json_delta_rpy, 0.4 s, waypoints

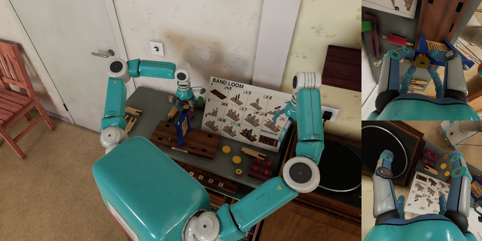R 525 -247 359, 0 0 -100, 1 100 0, 126, tips 0 -73 123, 72 0 123, 0 72 123, -72 0 123. L 452 254 204, 0 0 -100, -14 -99 0, 42, tips 0 27 123, 27 0 123, 0 -28 123, -27 0 123. Base. Camera -191 -486 1125, 44 54 -72, 72 -69 -8

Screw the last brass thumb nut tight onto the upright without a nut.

{"right": {"position": {"x": -11.6, "y": 20.1, "z": -40.6}, "rotation": {"roll": 0.0, "pitch": 0.1, "yaw": 12.0}, "grip": 0.85, "thumb": {"thumb_x": 0.0, "thumb_y": 12.0, "thumb_z": 0.0}, "index": {"index_x": -12.0, "index_y": 0.0, "index_z": 0.0}, "middle": {"middle_x": 0.0, "middle_y": -12.0, "middle_z": 0.0}, "ring": {"ring_x": 12.0, "ring_y": 0.0, "ring_z": 0.0}}, "left": {"position": {"x": -0.4, "y": -0.6, "z": 17.6}, "thumb": {"thumb_x": 0.0, "thumb_y": 0.5, "thumb_z": 0.1}, "index": {"index_x": 0.4, "index_y": 0.0, "index_z": 0.0}, "middle": {"middle_x": 0.0, "middle_y": -0.3, "middle_z": 0.1}, "ring": {"ring_x": 0.3, "ring_y": 0.0, "ring_z": 0.1}}}
